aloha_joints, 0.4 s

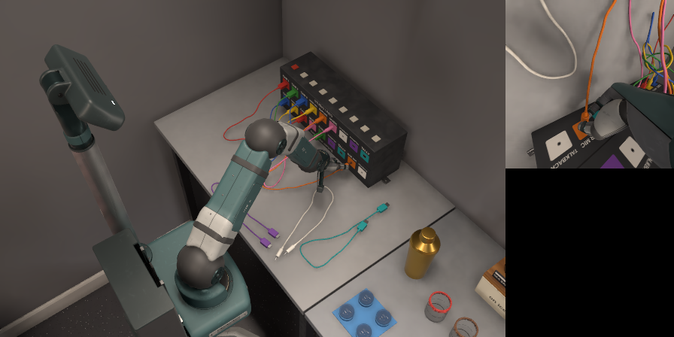R joints -21 50 101 -16 -104, 679 203 55, 84 -30 -46, -1 83 -56, 2, tips 17 35 124, 16 59 126, 7 45 62. Torso joints 697. Base. Camera -115 -640 1497, 29 55 -78, 84 -54 -6
[-0.372, 0.879, 1.756, -0.278, -1.818, 0.02, 0.017, 0.035, 0.124, 0.016, 0.059, 0.126, 0.007, 0.045, 0.062, 0.697, 0.000, 0.000, 0.000]

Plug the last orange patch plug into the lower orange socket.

[-0.370, 0.887, 1.738, -0.272, -1.820, 0.00, 0.018, 0.051, 0.118, 0.019, 0.042, 0.119, 0.007, 0.045, 0.063, 0.697, 0.000, 0.000, 0.000]
